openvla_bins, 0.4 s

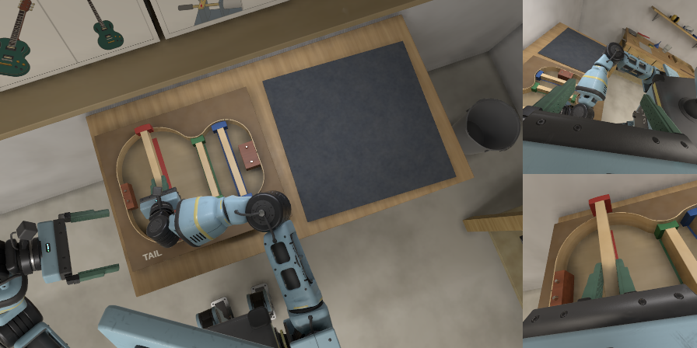R -320 24 1183, -26 -65 72, 95 -32 5, 22. L -318 137 782, 88 -13 45, 32 87 -38, 110. Base. Camera 1271, 0 -17 -99

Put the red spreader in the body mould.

128 129 137 130 126 128 0 128 128 128 128 128 128 255 128 128 128
